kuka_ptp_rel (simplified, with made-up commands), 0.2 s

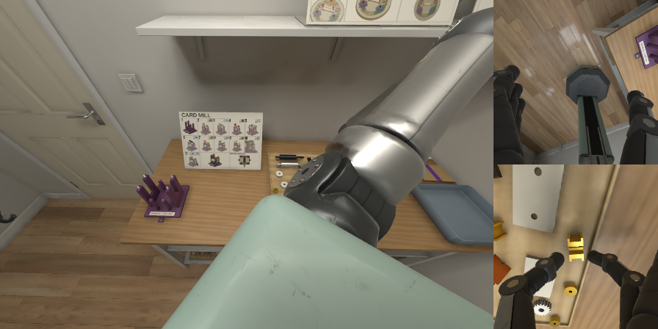R joints 29 122 -100 114 -22 6 -58, 72 -622 58, -3 1 -100, -77 63 3, 28, tips 0 -24 145, 23 101 131, 0 22 147, -23 100 131. L joints 132 21 -129 82 -75 41 -127, 594 191 373, 0 0 -100, 0 -100 0, 126, tips 0 76 145, 23 -74 147, 0 -74 147, -23 -74 147. Torso joints 817. Base. Head -54 48. Camera 100 -66 701, 39 -54 -75, -81 -59 0

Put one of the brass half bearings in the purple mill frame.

R: PTP_REL {A1 0.11, A2 -1.63, A3 -0.94, A4 -0.95, A5 0.89, A6 -0.67, A7 0.13}
R: GRIP(28.9)
L: PTP_REL {A1 0.02, A2 0.05, A3 0.00, A4 0.04, A5 0.01, A6 -0.01, A7 -0.01}
